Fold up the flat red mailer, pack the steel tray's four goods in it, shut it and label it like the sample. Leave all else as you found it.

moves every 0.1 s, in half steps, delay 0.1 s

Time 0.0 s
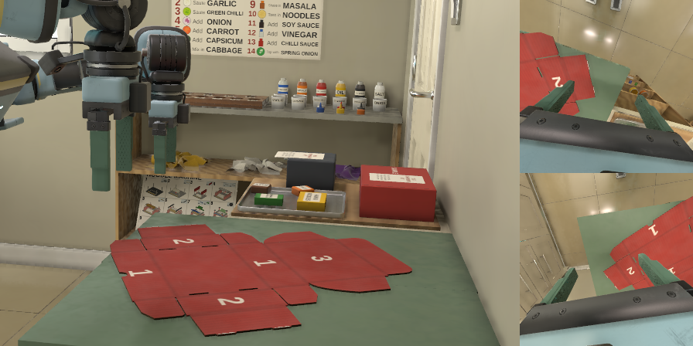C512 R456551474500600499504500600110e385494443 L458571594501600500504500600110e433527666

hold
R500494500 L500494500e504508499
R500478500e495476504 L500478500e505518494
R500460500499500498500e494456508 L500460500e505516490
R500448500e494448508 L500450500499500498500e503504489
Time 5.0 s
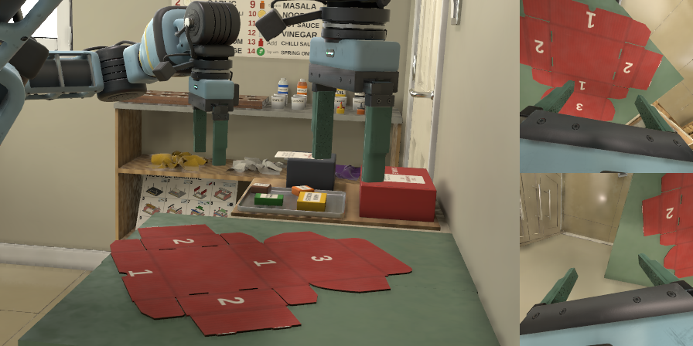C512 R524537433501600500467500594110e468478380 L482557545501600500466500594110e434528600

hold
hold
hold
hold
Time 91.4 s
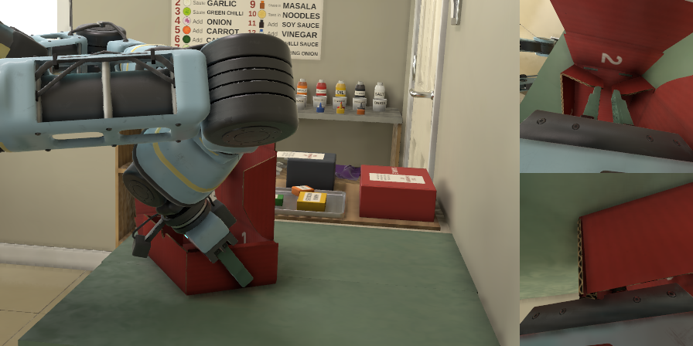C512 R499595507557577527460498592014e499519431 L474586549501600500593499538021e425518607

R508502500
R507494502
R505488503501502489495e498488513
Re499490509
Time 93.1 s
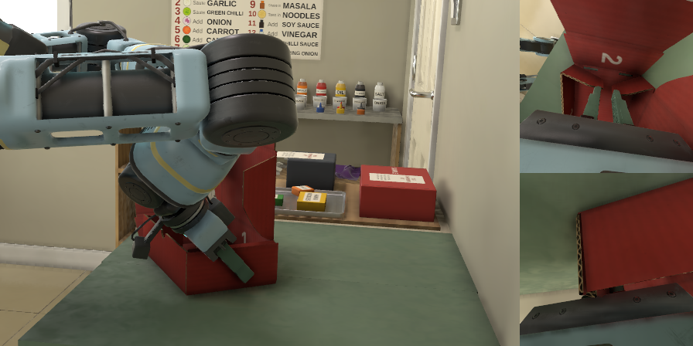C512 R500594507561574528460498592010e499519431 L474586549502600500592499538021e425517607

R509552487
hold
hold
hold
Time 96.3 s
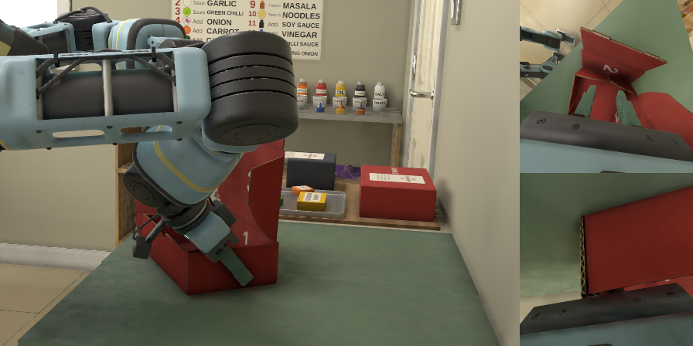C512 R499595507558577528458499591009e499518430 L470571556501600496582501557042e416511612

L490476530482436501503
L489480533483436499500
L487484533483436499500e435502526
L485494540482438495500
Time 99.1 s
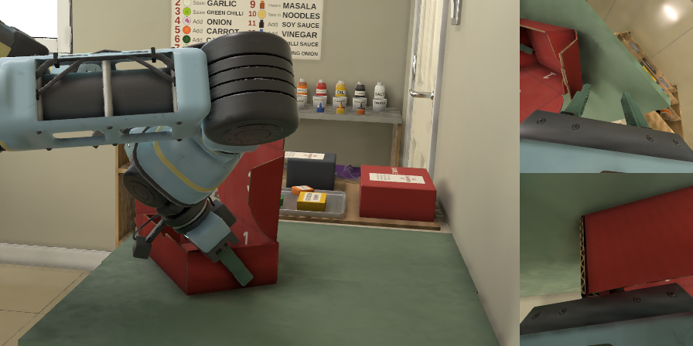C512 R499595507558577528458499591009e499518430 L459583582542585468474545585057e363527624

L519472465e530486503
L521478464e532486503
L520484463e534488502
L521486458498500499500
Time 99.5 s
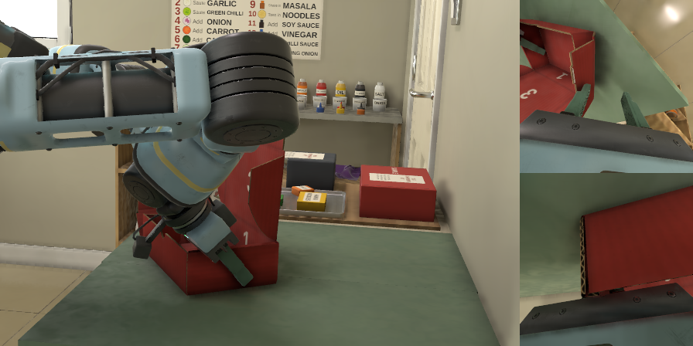C512 R499595507558577528458499591009e499518430 L463577574542585468474545585056e370524624

L522492456
L523494458498502499500
L523496459
L521500460498502499500
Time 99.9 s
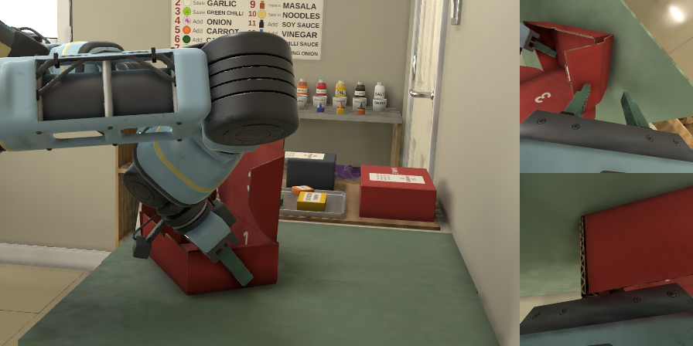C512 R499595507558577528458499591009e499518430 L467575565543584467475546585056e378522624

L521506460
R508526498 L519514461498500501500
L519522465498500501497
L515532473500500500500e534502494
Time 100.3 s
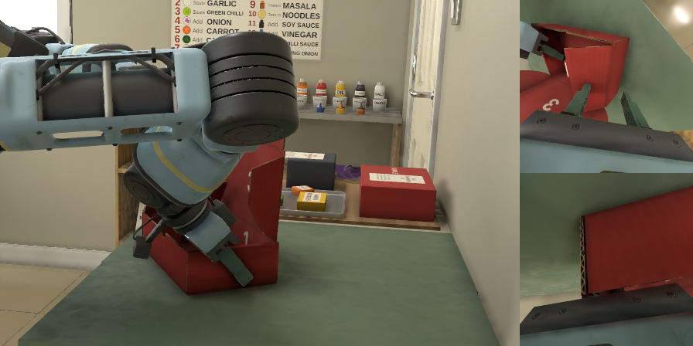C512 R499595507558577528458499591009e499518430 L471577557543584466475547585055e387522623

L511540482504498501493e530502495
L512542492518496497500
L513544502531492491500
L516538512543488485500
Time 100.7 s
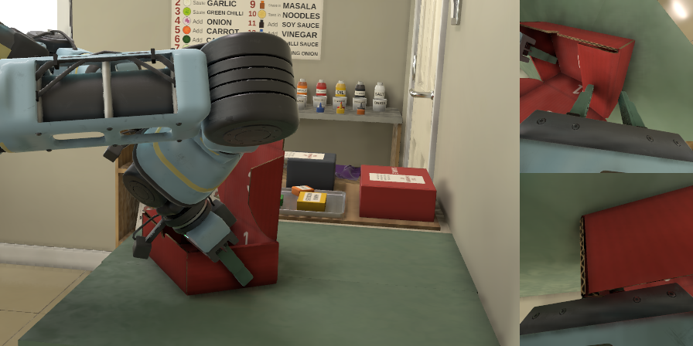C512 R499595507558577528458499591009e499518430 L473584554545585474474541588046e395523622

L518536518553482482496
L520530525558476476500
L519522530554474473500
L513512521535482479500
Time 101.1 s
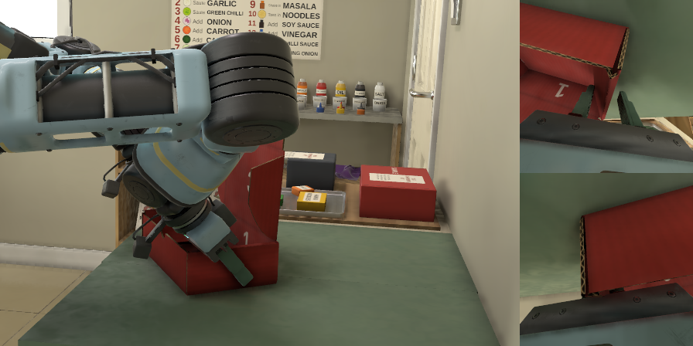C512 R499595507558577528458499591009e499518430 L477590557559580512465511593043e408525617

hold
hold
L503502503
hold
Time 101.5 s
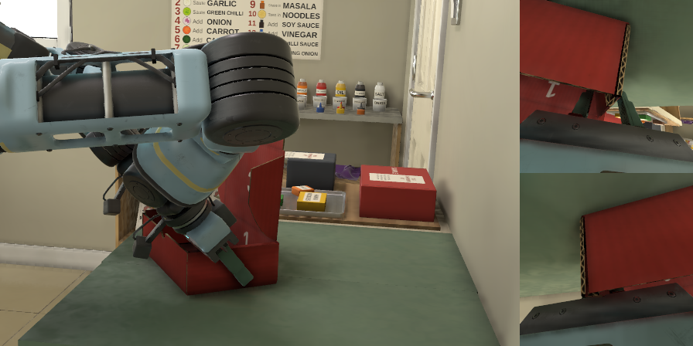C512 R499595507558577528458499591009e499518430 L477591559563574524461504592043e415529614

L503502503501498502488
L505504503502498501500
L507504502504498501478
L506506506505496503500
L505506511505494503488
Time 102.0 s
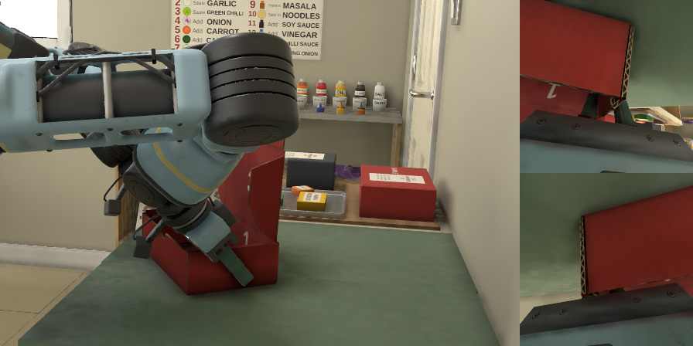C512 R499595507558577528458499591009e499518430 L478591558563574524461503592021e417529613

L507506510505494503500e512496492
Le508496493
L505504511504496501500
L505506511
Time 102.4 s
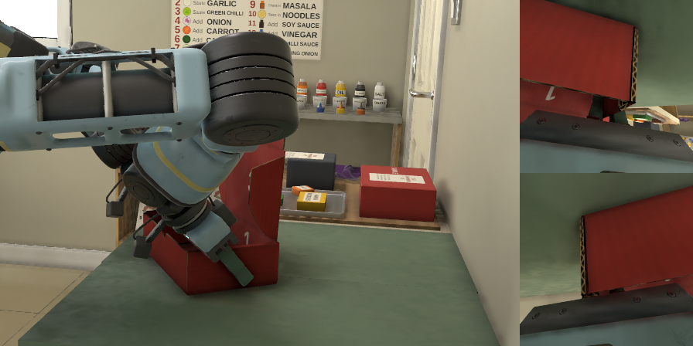C512 R499595507558577527458499591009e499518431 L478592558561575527458501591011e419528612

L503514511
L503520511
L502526514
L500530513
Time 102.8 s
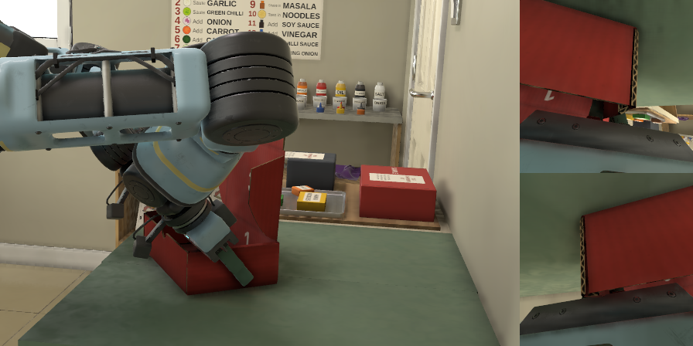C512 R499595507558577527459499591009e499518431 L478593558562574528458501591010e419529611

L500534515
L498540515
L499542517e498514501
L499544517
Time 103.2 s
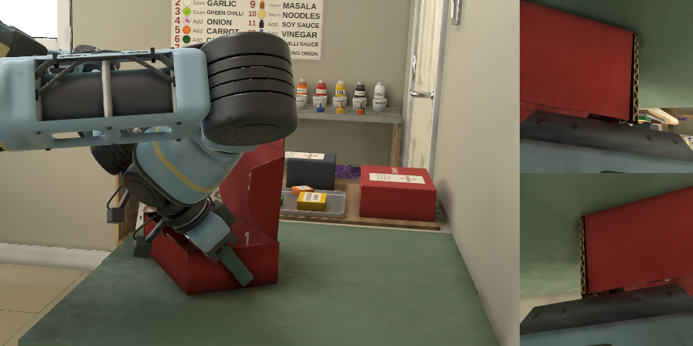C512 R499595507558577527459499591009e499518431 L478594558561574528458500591010e419530611

hold
hold
hold
R506522498 L500530513503500497510
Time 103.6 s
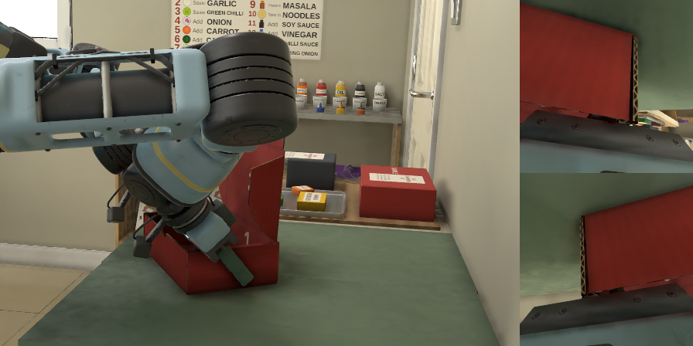C512 R499595507558577527459499591009e499518431 L478595558559576527458500591010e419529611

R506518500 L500518508503500497522
L501506504503500495500
L499492498503502495503
L489468493
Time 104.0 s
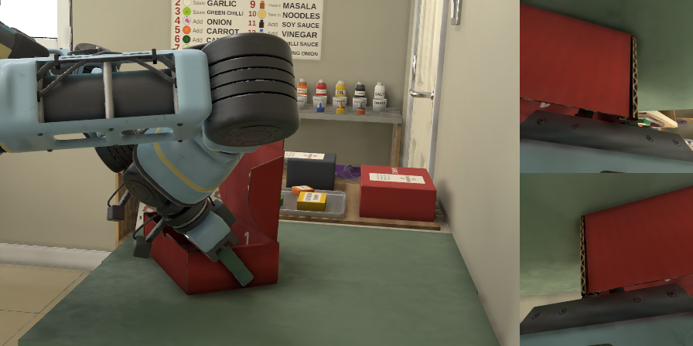C512 R499595507558577527458499591009e499518431 L478595558557577528457500590032e419529611

L477440486e495468504
L470424484e495452504
L469424488501506502494
L481440512503528511500
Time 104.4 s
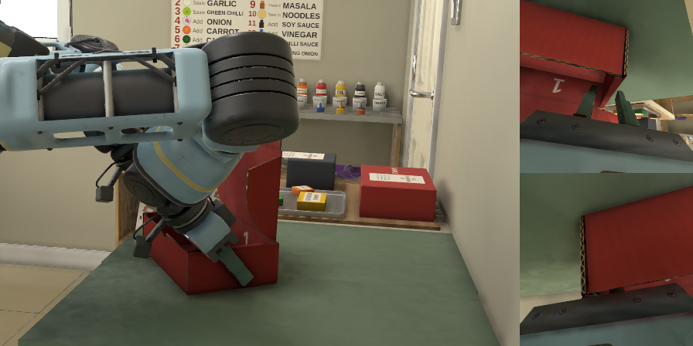C512 R499595507558577527458499591009e499518431 L473584556559576527458500591035e418523612

Re502514506 L492456536506552521490e401456545
L499468546508560525500e391460541
L503470545507560523493e404472529
L506472542505560517500e418480519
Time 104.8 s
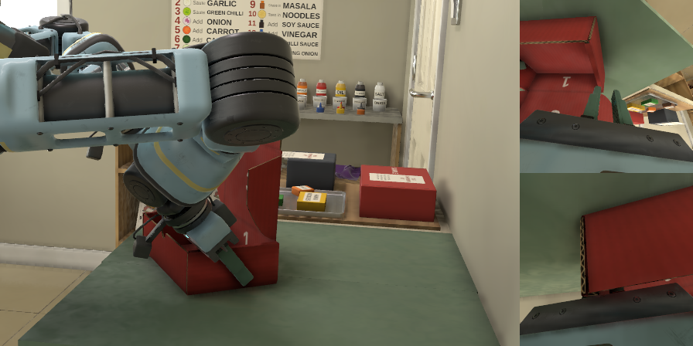C512 R499595507558577527458499591009e499518430 L470573561555582513488492599021e401514619

L508476541502560514500
L510478541501560510494
L512482538500560506500
L514482538499562504494
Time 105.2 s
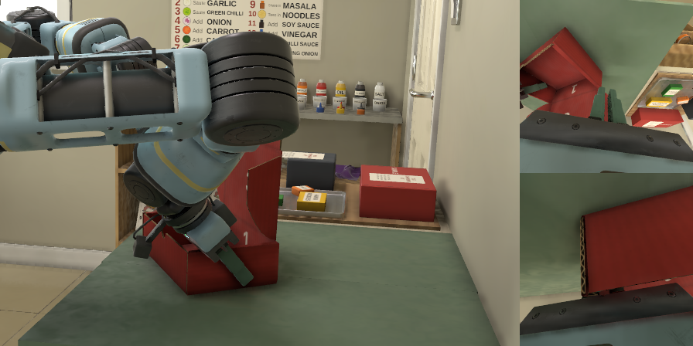C512 R499595507558577528458499591009e499518430 L471567570547588492532491594006e386512622

L521482535499564502500
L529482533500564500500
L548486521503566495500
L573488505505566490500
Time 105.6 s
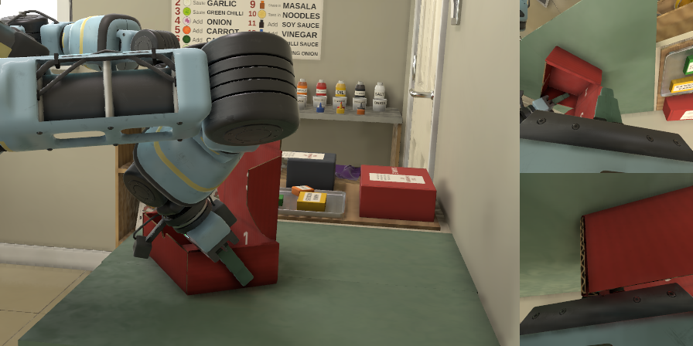C512 R499595507558577528458499591009e499518430 L475563578537588472571493570000e384514623

L569494479507548489500
L544498451506524494500
L508500450514506492500
L477500465527498486500
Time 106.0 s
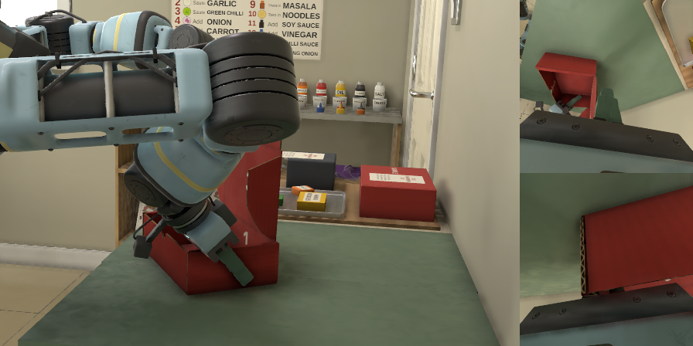C512 R499595507558577528458499591009e499518430 L487561574531588464590486542000e398513620

L465508469536494481500
L468510464538492480500
L479508458536490481500
L487506452534490481500
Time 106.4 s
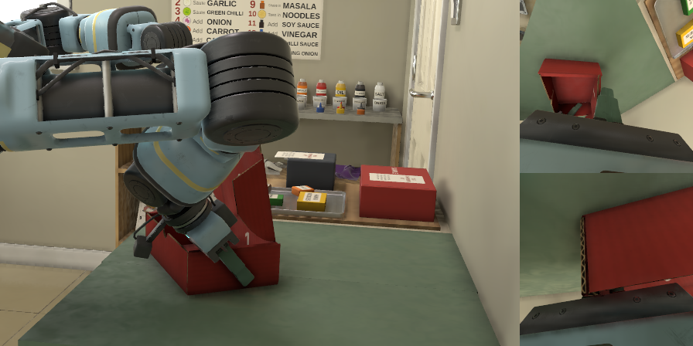C512 R500595506558577526459499591009e499518430 L481560568542589486585466539000e395510620

L499506448525492486500
L511506447514496492500e558472470
L525506453
L534504460
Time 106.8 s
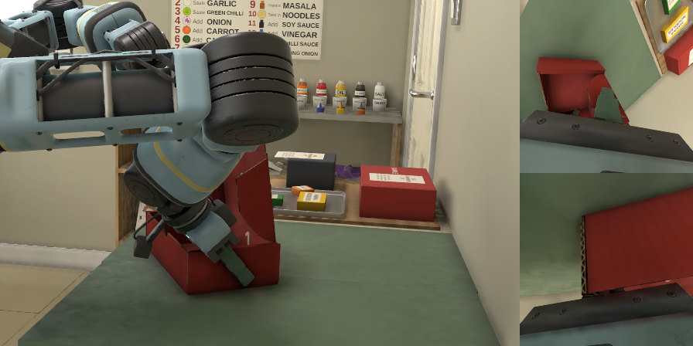C512 R500595506558577527459499591009e499518430 L480560558551586505579451536000e405504615

L527502473
L513502488
R504518501501496491500 L493502511
L473502533498500501500
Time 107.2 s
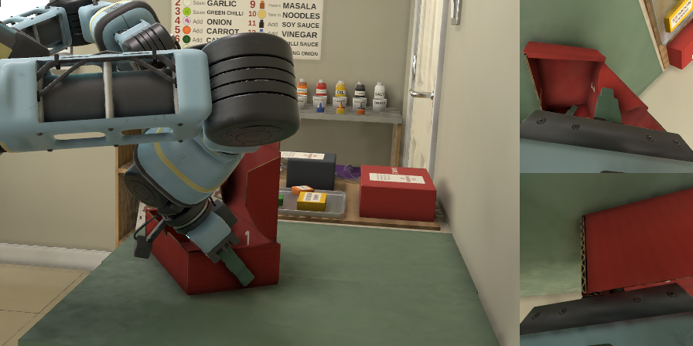C512 R500595506558577527459499591009e499518430 L485561552552586505579450536000e413502611

R504518501 L471500549494502502500
L480500556491504505500
L492502542493502504500e454510520
L499502519
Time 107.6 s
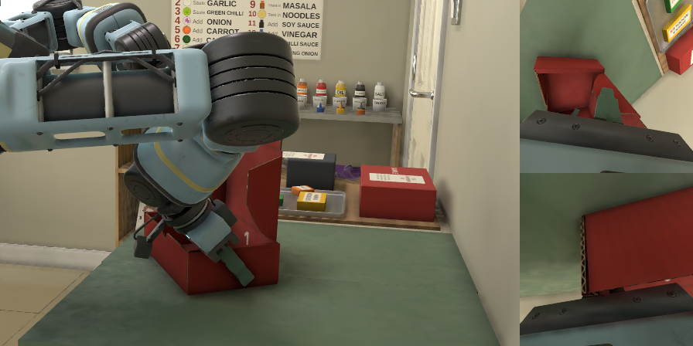C512 R500595507558577527458499591009e499518430 L479561561550586501580453537000e401506617

hold
hold
hold
L502454506484502515513e491506505
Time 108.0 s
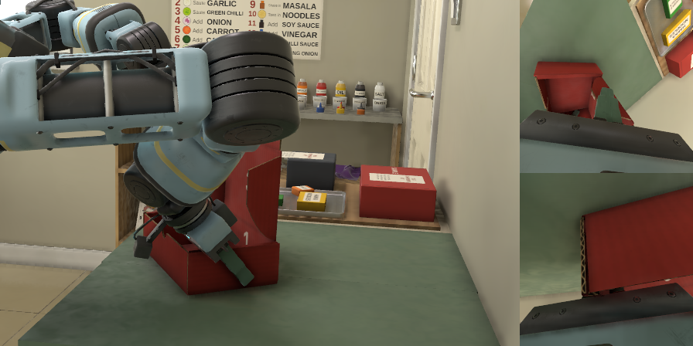C512 R500595507558577528458499591009e499518430 L479561563550587500580454537000e399506618

L502408508469504528528
L516388497460506533500
L536392481455506532526
L553408463456506528500
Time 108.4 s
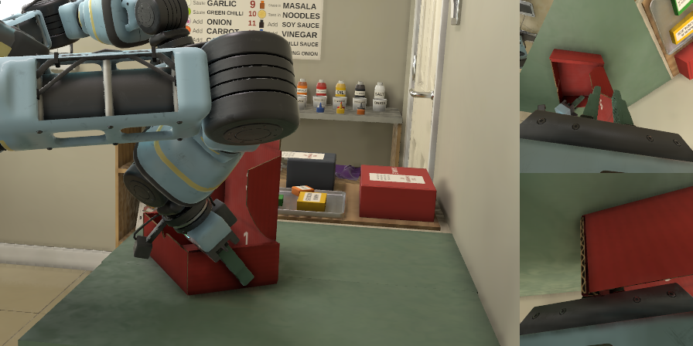C512 R500595507558577528458500591009e499518430 L480545564535592482587474542028e399505618

L561434452463504524488
L551484449479502515500e559494467
L537532451491500505478e543502476
L524560461e524514491
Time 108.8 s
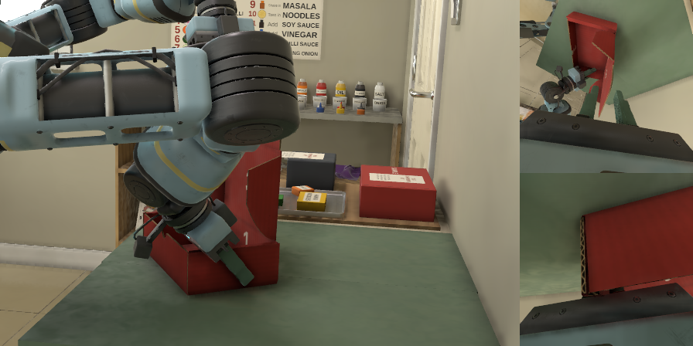C512 R500595507558577528458499591009e499518430 L491531555519589458591500542029e413502610

L516564470499500498492
L511546480503500495500
L507530489505498488495
L503514495512500471500
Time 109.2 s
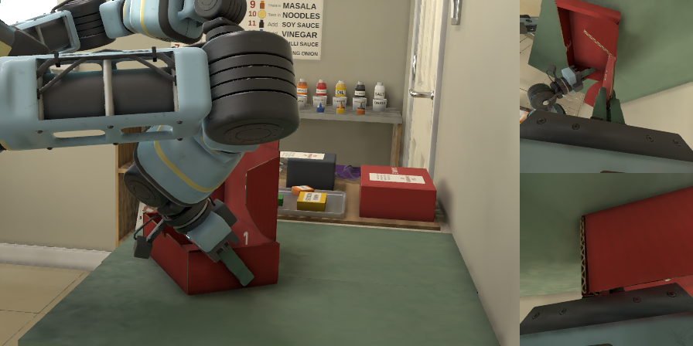C512 R500595507558577528458499591009e499518430 L494543548520588458591499542004e417505609

L501514498520500456500
L503516497525500446500e456492522
L503516497528500441500e458492519
L503516497528500441500e465494515
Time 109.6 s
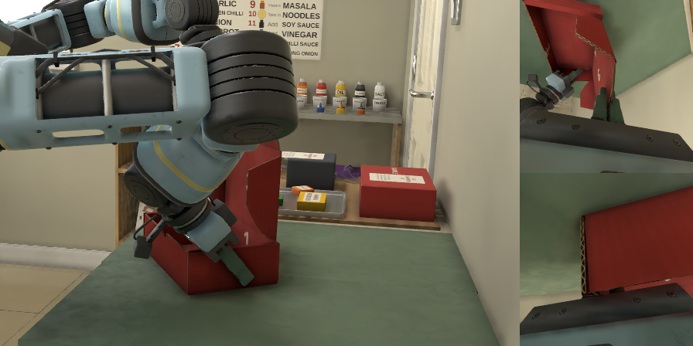C512 R500595507558577527458500591009e499518430 L494543548546583469586468540003e410504613

L504518499525500446500e478502509
L504518499525500451500e490520509
L504518499523500453500e500544513
L506518498523500453500e512574511
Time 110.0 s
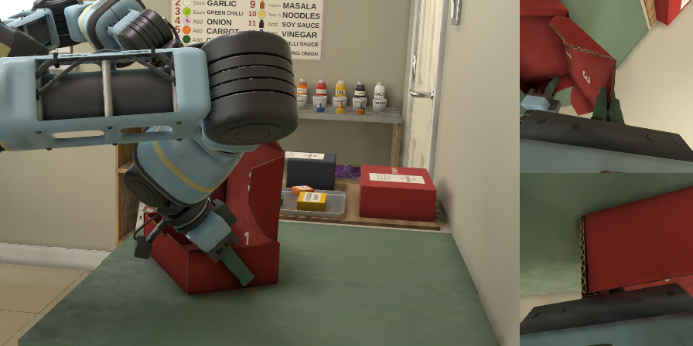C512 R500595507558577527458500591009e499518430 L494544548577562484563429530003e404505616

Re501514504 L508518498523500451500e514592510
L508516500523500451500e509600508
L508516500523500451500e504610501
L510514499524500449500e499612496
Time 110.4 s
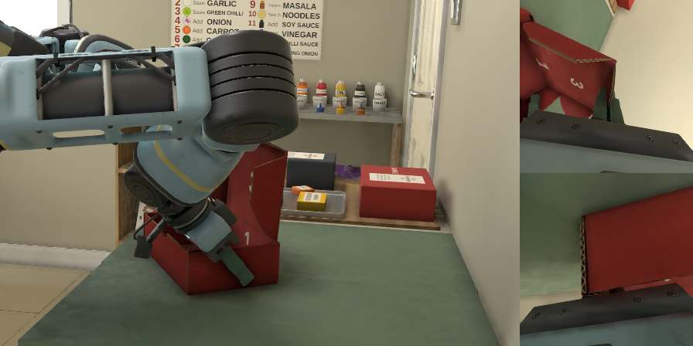C512 R500595507558577527458500591009e499518430 L494546548595531492532406515003e405523619

L508514500524498447500e489614493
L509512501522498449500e488596487
L509510503522496449500e493572485
L507508502517496461514
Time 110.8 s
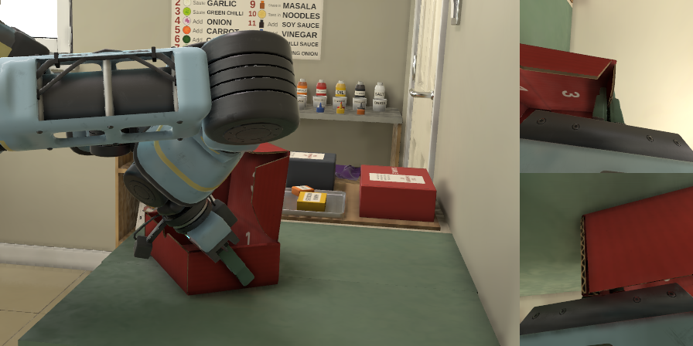C512 R500595507558577527459500591009e499518431 L495548548600493493493400497003e402545618

L500502500500498500500
L498498499484498536525
L493492496478498551500
L488490493478498553500
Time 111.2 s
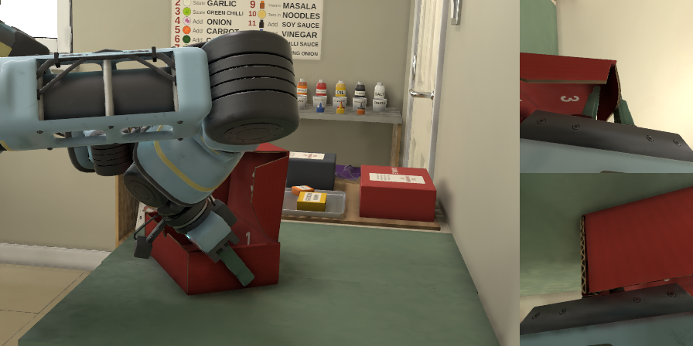C512 R500595507558576527458500591009e499518431 L495548548599489494489401495030e402547617

L483488493478500551508e514432504
L480486489478500551500
L476478489478500551512
L466466483479500548500
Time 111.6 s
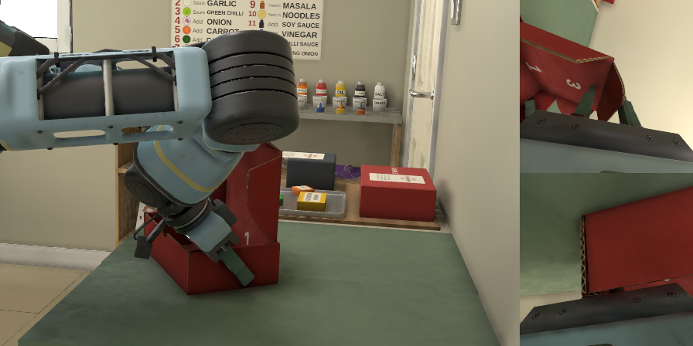C512 R500595507558576527458499591009e499518431 L491544546597524493525404512038e404534619

L452452479482500543500
L461464481488500531500
R504518499 L483488491
hold
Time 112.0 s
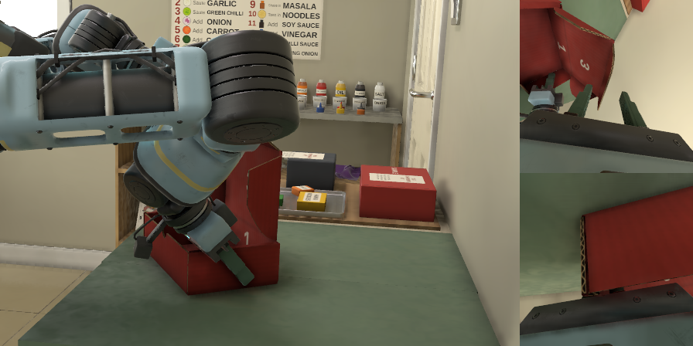C512 R500595507558576528458499591009e499518431 L482536542586550489551417524050e406521618

L502504501498500501500
L502502501
L501500504498498501506
R502514499503500495500 L495500512494492506500
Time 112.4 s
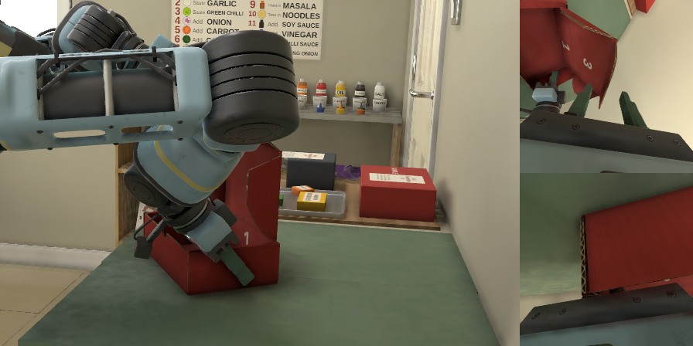C512 R500595507558576528458499591009e499518430 L482536542585551488552418525050e406520618

R500508500501500498500 L493500512492492509500
R500506500
hold
hold
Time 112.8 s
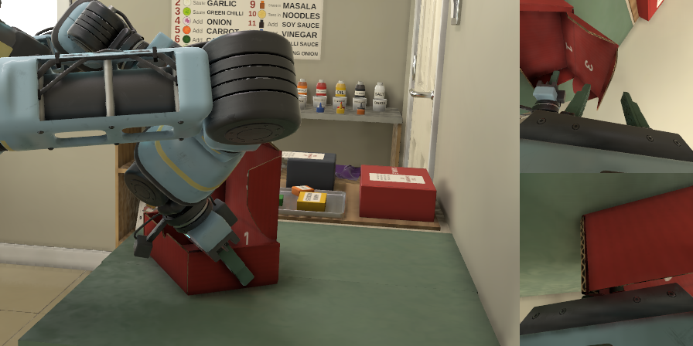C512 R500595507558577527458499591009e499518430 L481536543584554489554422530056e404520619

hold
hold
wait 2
L489502526486482517504
R500506500e501504502 L478500553471464536508e471478509
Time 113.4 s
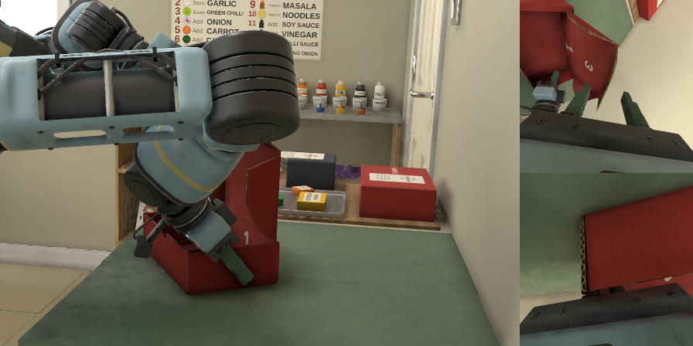C512 R500595507558577528458499591009e499518430 L480536544583555490555423531056e404520619

R500500500e501498498 L474498564465458542500
R504494499e499496498 L471496563465458542506
R517490493e499492490 L473496563465456542500
R529492485502502499500 L472500565466454540508
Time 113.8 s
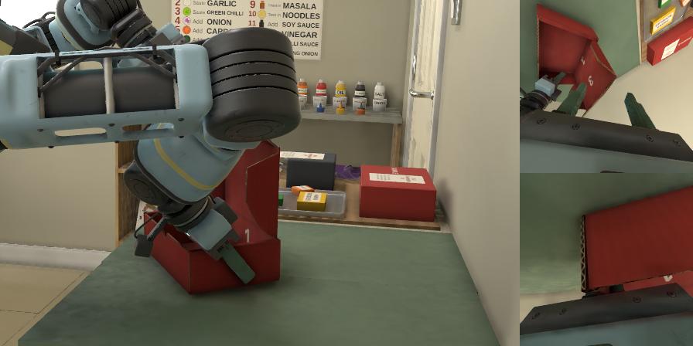C512 R500594506559576528458500591009e499517430 L474535557565576496559453566070e398515620

R540492480502504499500 L471498569471450534500
R549494477502506499500 L470498572473446529510
R551498474500506500500 L471498576478442525500
R553498474500506500500e499490469 L471500582484438522511
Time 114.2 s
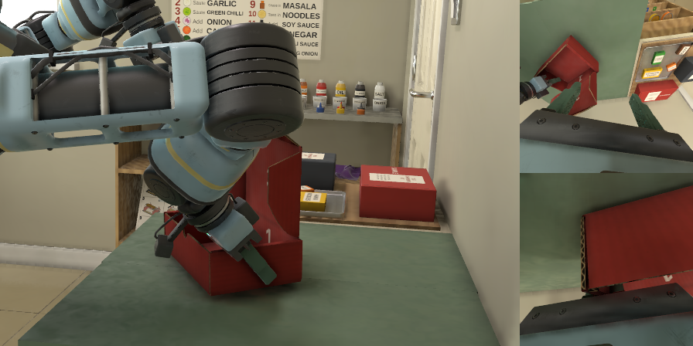C512 R510593502560576526461499592009e499516424 L468535572547588498535483592088e392516622

R553498474500504500500 L471500582487436519500
R554498473502506499500 L469500585487434519511
R551498474502506499500 L469500583487434519500e472498504
R547498475500506500500 L471500578488438516500e476498503
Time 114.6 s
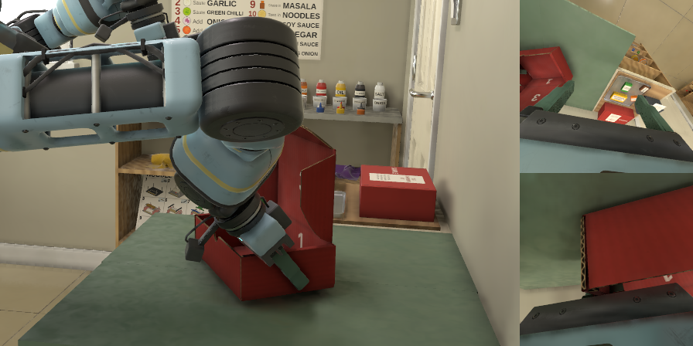C512 R521592496561576524464499593009e499515417 L461535590533594506490497599110e385516623

R531498484 L482500549493460511500e486500502
L493502517e498496499
Le498500501
hold
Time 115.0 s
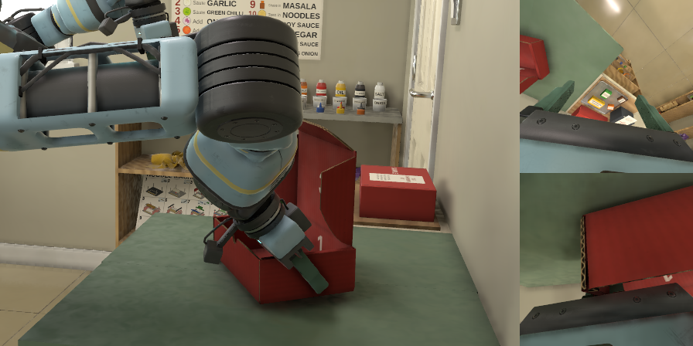C512 R526592494561576522466500594009e498514414 L458535598525597508466500594110e382515623

hold
hold
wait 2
R498500501
hold
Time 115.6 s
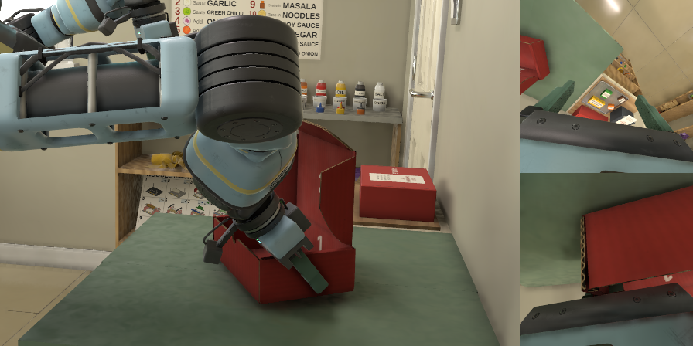C512 R526592494561576522466500594009e498514414 L458535598525596509467500594110e382516623

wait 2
B500501500
B500503498
B499506496
B499510493
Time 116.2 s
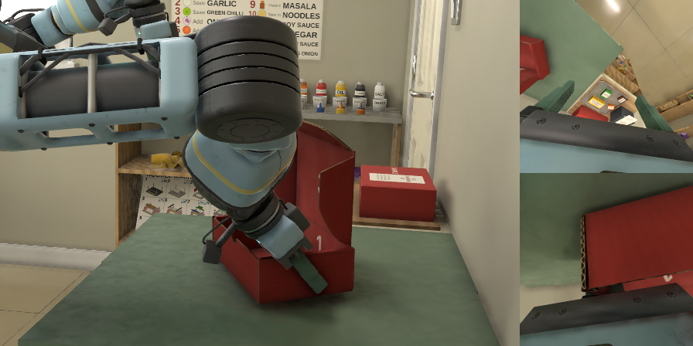C512 R526592494561576522466499594009e498514414 L458535598525596509467500594110e382516624

B499513491
B499516489
B499519488
B499522486
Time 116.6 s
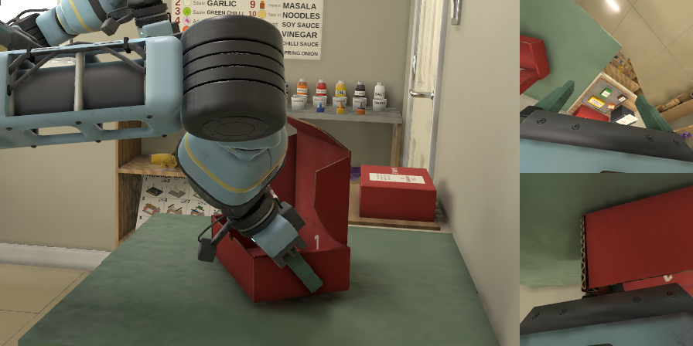C512 R524592495562576521469499595009e494514416 L459535601525596508470500595110e384516628

B499525484
B498527482
B498529480
B498532478
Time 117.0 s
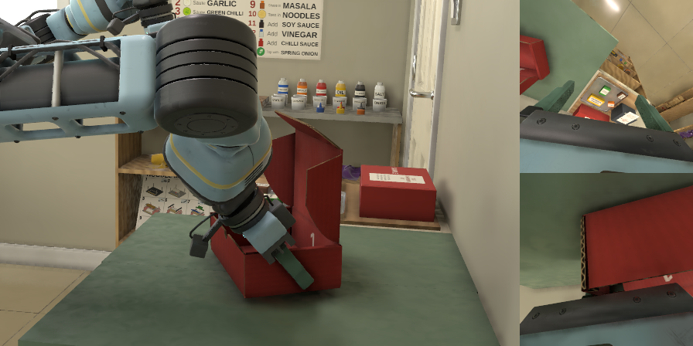C512 R521592498563576518473499596009e487514420 L461535607525596507474500597110e387516638

B498534477
B498535477
B498537476
B498538475
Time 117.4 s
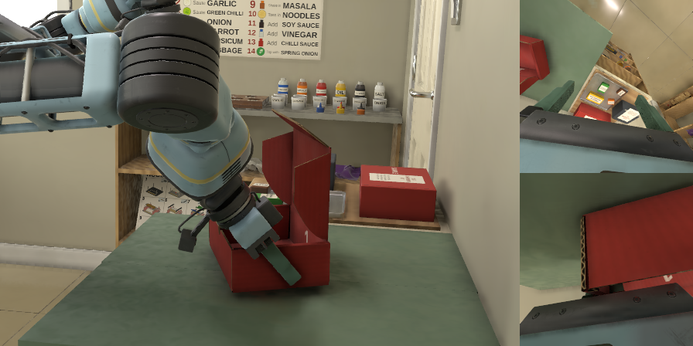C512 R517592501564576514480499598009e478514426 L464535614526596505481500598110e392516650

B498539474
B498539474
B498540473
B498540473
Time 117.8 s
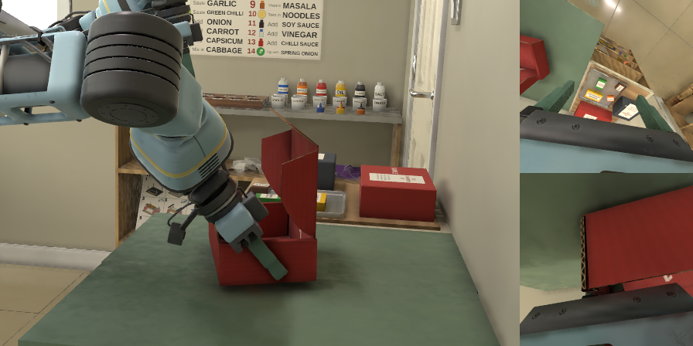C512 R512592506565576509487499599009e468514434 L468535623526596503488500599110e400516664

B498540473
B498540474
B498539475
B499537475
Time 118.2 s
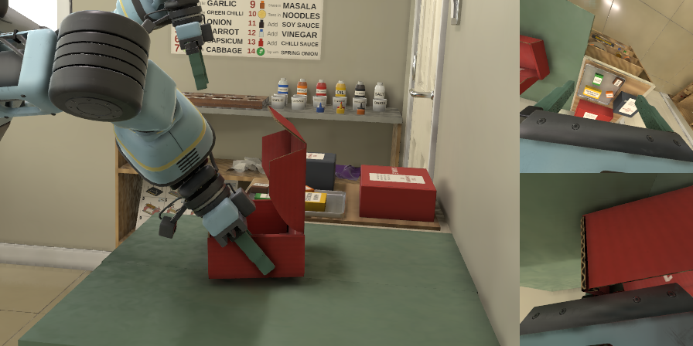C512 R508592511565576503495499600009e458514443 L473535631526596501496500600110e408516677

B499536476
B498534477
B498533478
B498531479
